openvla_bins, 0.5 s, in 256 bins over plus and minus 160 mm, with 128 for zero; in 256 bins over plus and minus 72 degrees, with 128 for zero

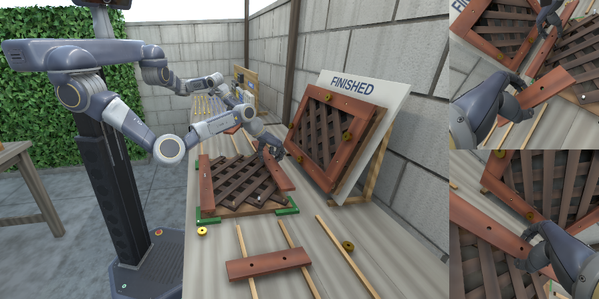R 186 39 895, 3 90 43, 99 -8 10, 45, tips 15 16 124, 24 76 125, 7 76 125, -10 42 56, -22 41 51. L 58 -130 1102, 3 90 43, -92 -14 37, 45, tips 15 -18 124, 24 -78 125, 6 -78 125, -10 -43 56, -22 -42 51. Base. Camera 536, -4 -90 -43

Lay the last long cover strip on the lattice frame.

128 127 129 128 128 128 82 128 128 128 128 128 128 128 128 128 128 128 128 128 128 128 128 128 129 128 128 128 80 128 128 128 128 128 128 128 128 128 128 128 128 128 128 128 128 128 128
